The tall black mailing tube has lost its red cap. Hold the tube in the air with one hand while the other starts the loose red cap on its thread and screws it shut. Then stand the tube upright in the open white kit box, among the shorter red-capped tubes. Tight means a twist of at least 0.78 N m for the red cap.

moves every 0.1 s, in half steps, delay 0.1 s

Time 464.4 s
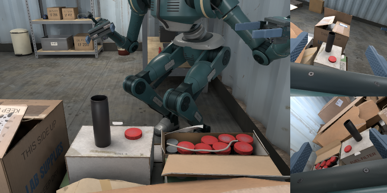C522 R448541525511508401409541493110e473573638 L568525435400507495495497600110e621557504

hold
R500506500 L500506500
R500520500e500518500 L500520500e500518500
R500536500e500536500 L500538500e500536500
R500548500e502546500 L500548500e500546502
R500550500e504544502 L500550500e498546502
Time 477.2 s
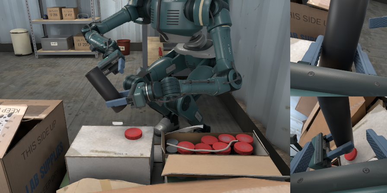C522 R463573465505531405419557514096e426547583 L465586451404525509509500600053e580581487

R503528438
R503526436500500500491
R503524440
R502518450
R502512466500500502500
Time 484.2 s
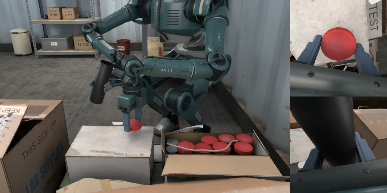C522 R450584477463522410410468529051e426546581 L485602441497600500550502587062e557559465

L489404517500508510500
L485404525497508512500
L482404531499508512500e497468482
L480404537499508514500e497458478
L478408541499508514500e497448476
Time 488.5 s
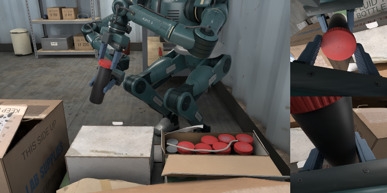C522 R450584477462523410410467530051e426546581 L459562480466594499562522425062e544536458

L500504502468592500500
L500506502470590501500
L500504502470592501500
L500504502468592498500
L500504502468592498500
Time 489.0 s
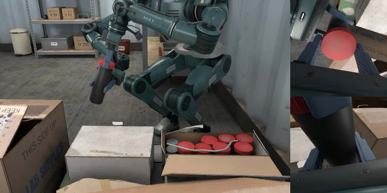C522 R450584477462523410410467530051e426546581 L459562481466594499487494401062e545533457

L500506502470592499500
L502506502470592499500
L502504502468592498500
L502504502468592498500
L502504502468592498500
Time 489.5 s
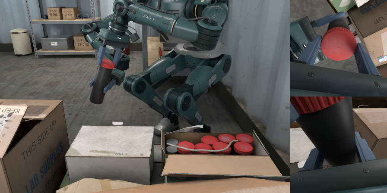C522 R450584477462523410410468530051e426546581 L459562481465594499421470447062e546530456

L502506500468592498500
L502506500468592498500
L502504500470584497500
L502504500474572497500
L502504500480556497500
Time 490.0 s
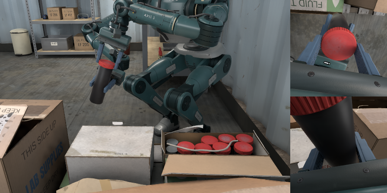C522 R450584477462523410410468530051e426546581 L459562481465594499410467527062e547527456

L502506500486542497500
L502506500488532497500
L502504500490524498500
L502504500492518498500
L502504498494514498500
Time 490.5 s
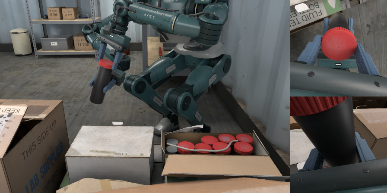C522 R450584477460522411411468532051e427547580 L459562481465594500421471553062e547527455

L502506498494512498500
L502506498494512498500
L502504500494512498500
L502504500494512498500
L502506500494512498500
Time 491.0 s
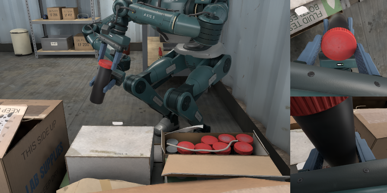C522 R450584477460521411411468532051e427547580 L459562481465594500424472558062e547527455

L502506500494512498500
L502506500494512498500
hold
L502504500496512498500
L502504500494512498500
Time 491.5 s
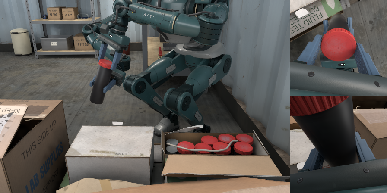C522 R450584477460521411411467532051e427547580 L459562481465594500426473562061e547526455

L502506500494516500500
L502506502492520500500
L504506502490524498500
L504506502490524498500
L504506502490526498500
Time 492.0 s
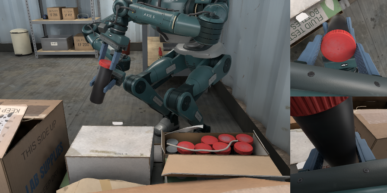C522 R450584477460521411411467532051e427547580 L459562480465594499434476571061e547526455

R500500500500500500500 L500500500500498500500
hold
hold
hold
hold
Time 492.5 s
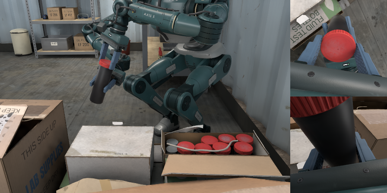C522 R450584477461521410411467531051e427546581 L459562481465594499435476572060e547526455

R500500502498502500540
R500500500498502500540
R500502500500502500536
hold
R500500500500502500500
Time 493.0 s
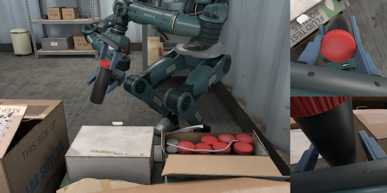C522 R450584477460521411411467532083e427547580 L459562480465594499434476571060e547526455

R500500500
R500500502
R507496518
R518490541 L502500500
R529482561 L520498493500500498500
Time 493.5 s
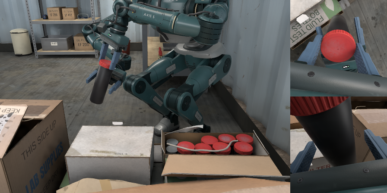C522 R452582483460521411411467532092e426547583 L459562480465594499434476571060e547526455

R532476574 L545498482500500496500
R534468578 L571496471500500492500
R534462576 L588498466500500490500
R529460561 L598498463501500488500
R520466545e491488514 L600500461501500486500
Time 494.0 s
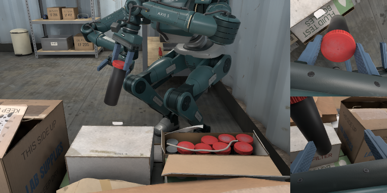C522 R460574500460521411411467532092e423546592 L478562474471596499433480571060e563526452

R509478522 L600502461501500486500
R504492508 L600504461501500488500
L602506463501500488500
L602506463501500488500
L600508461501502486500
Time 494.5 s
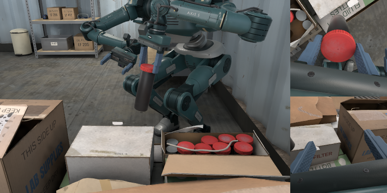C522 R461571503460521411411467532092e422545592 L504563464482598500431487571060e587524453

L598510461501500486500
L598512463501500486500
L596514465499500486500
L590522466501500486500
L582526470501500486500
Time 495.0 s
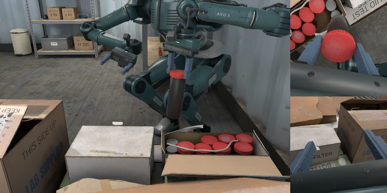C522 R461571503460521411411467532092e422545592 L530566454494600500430496571060e607521460

L561528477501500488500
L541524484498500492500
L520516491
hold
hold
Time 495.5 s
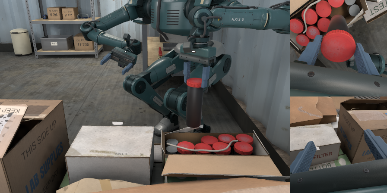C522 R461571503460521411411467532092e422545592 L540572450500600500430500571060e613520463

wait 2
L494520500
L488542499
L488566501
L492580502500500502500
L496586500
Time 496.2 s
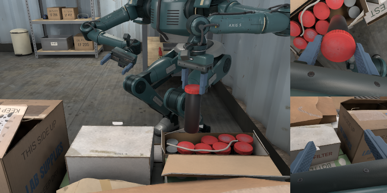C522 R461571503460521411411467532092e422545592 L538582450500600500430500572060e611523462

L498582500
L500574502e488514495
L500570502e486508493
L500564500e488514495
L500560500e488516495
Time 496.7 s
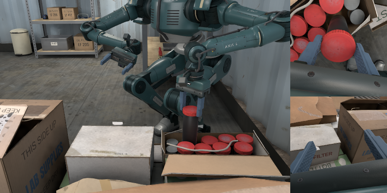C522 R461571503460521411411467532092e422545592 L537602450499600500430500572060e608527461

L500548500e490516498
L500532498
L500516500
hold
hold
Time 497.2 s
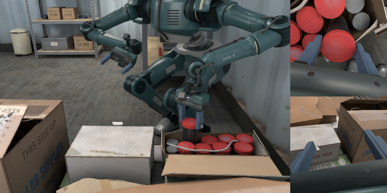C522 R461571503460521411411467532092e422545592 L537611450499600500430500572060e607529461

hold
L500500500
L500504500
L500508500
L500508502
L500508502
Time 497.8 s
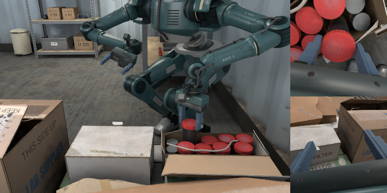C522 R461571503460521411411467532092e422545592 L537613450499600500430500572060e606530461

L500508500
L500500500
hold
hold
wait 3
L500500500500500500523
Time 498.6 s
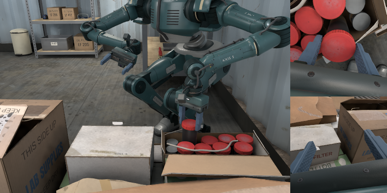C522 R461571503460521411411467532092e422545592 L537613451499600500430500572060e606530460

hold
hold
hold
L500496500
L500482500
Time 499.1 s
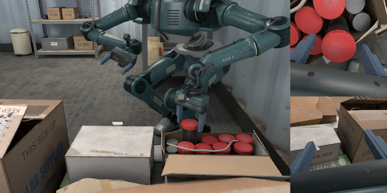C522 R461571503460521411411467532092e422545592 L537612451499600500430500572083e606530461

L500462500
L500442498494500502500
L500430496488500505500
L500424498482500509500
L500426500480500509500
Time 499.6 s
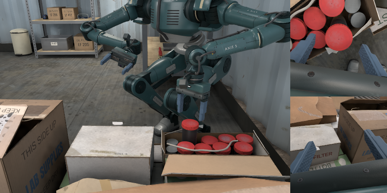C522 R461571503460521411411467532092e422545592 L537598450496600492430503572083e612524463

L500438500482500507500
L500456500486500505500
L500476500492500504500
hold
hold
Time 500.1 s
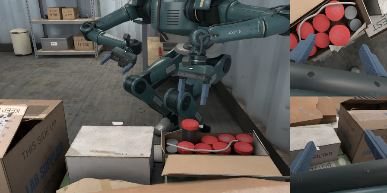C522 R461571503460521411411467532092e422545592 L537587450491598481430508571083e616521465

hold
hold
hold
hold
hold
